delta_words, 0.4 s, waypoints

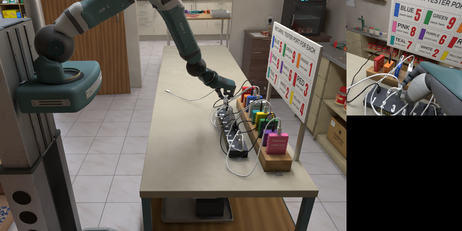R 221 497 1151, 12 88 45, 99 -8 -12, 4, tips 16 33 124, 16 59 126, 6 45 63. Base. Camera 639, -1 45 89, 100 1 0

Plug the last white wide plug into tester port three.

R left 2 down 4 tipaway 0 close 4t501510497i501492497m500500500 B500500500
